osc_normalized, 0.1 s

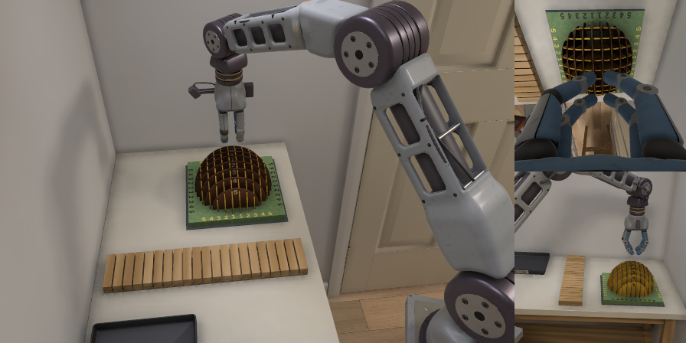R 840 -379 181, 1 -4 -100, 35 -94 4, 8, tips 18 -12 147, 18 12 147, -18 12 146, -18 -12 146. Base. Camera 566 536 854, 17 -75 -64, -97 -23 0

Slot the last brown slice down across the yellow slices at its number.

[-0.022, 0.016, 0.101, 0.000, 0.000, 0.000, 0.57, 0.000, -0.021, 0.000, 0.000, 0.021, 0.000, 0.000, 0.023, 0.001, 0.000, -0.024, 0.000, 0.000, 0.000, 0.000]
